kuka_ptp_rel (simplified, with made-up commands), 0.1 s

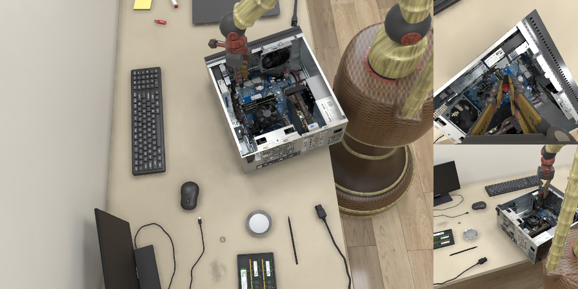R joints -12 4 47 89 0 40 -164, 533 105 197, -1 0 -100, -8 -100 0, 14. Torso joints 253. Camera 274 943 1541, 19 -38 -90, -97 -21 -12

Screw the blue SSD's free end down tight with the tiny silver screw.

PTP_REL {A1 -0.01, A2 0.10, A3 0.05, A4 -0.04, A5 0.00, A6 -0.10, A7 0.01}
GRIP(0.0)
